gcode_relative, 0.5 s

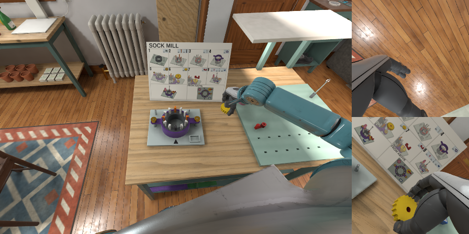R 437 -396 906, 0 0 -100, 96 -29 0, 52, tips 15 12 124, 21 78 125, 4 79 125. L -259 381 640, -95 20 -25, -27 -9 96, 96, tips 15 12 123, 21 -106 124, 4 -106 125. Base. Head -21 54. Camera 113 -26 1427, 55 -21 -81, -36 -93 0

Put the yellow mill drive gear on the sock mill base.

T1 G91 G1 X76.7 Y102.8 Z-0.6 A-0.2 B0.2 C18.4 S37.0
